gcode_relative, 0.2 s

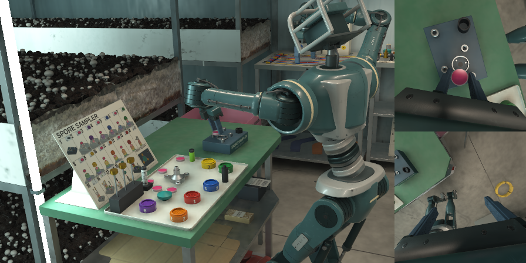R 354 -326 1207, 0 0 -100, 0 -100 0, 110. L 515 86 954, -7 -30 -95, -97 23 0, 38. Base. Camera -866 1485 1653, 69 -64 -34, -69 -72 -6

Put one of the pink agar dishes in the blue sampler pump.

T2 G91 G1 X0.0 Y-5.9 Z-0.5 A-0.2 B-0.3 C-0.4 S35.3
